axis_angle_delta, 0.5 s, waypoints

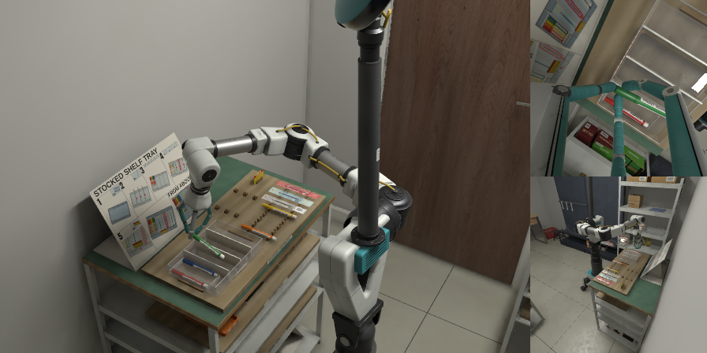R 575 100 139, 24 3 -97, -96 -13 -25, 11, tips 0 -11 199, 11 6 200, -11 6 199. Base. Camera -610 1147 1491, 52 -62 -59, -77 -64 0

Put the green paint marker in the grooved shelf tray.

position: 0.2 4.1 -1.5; rotation: 0.16 -0.99 -0.04 2.6; gripper: 0.0; thumb: 0.0 0.5 -0.1; index: -1.1 -0.5 -0.4; middle: 1.0 -0.5 -0.3
base: 0.0 0.0 0.0
